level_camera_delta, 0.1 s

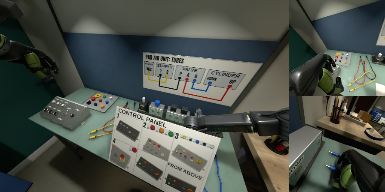R 351 565 291, 15 96 25, 86 0 -51, 14, tips 17 27 106, 17 67 108, 6 44 74, -10 40 66, -21 39 60. L -335 163 335, 28 95 9, 34 -1 -94, 21, tips 17 -22 106, 17 -72 107, 6 -44 74, -10 -40 66, -21 -39 59. Base. Head 0 37. Camera 576, 0 60 80, 100 0 0

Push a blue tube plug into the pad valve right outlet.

R501505501500501500499t500500500i500500500m500500500r500500500l501500500 L500500500500500500501t500500500i500500500m500500500r500500500l500500500 B500500500
